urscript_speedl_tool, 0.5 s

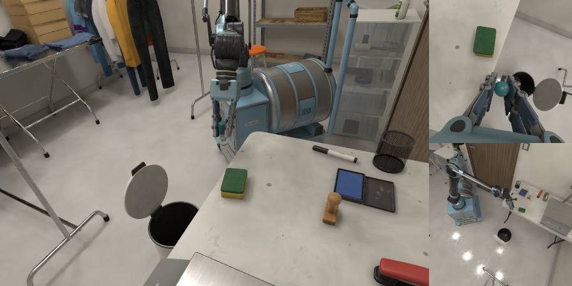R -12 454 698, -14 90 -41, -94 1 33, 23. Camera 1295, -5 58 81, 100 8 0

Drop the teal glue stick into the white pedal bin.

speedl(in_tool([-0.058, 0.156, 0.167, -0.07, -0.01, 0.17]), a=5)
rq_move(255)
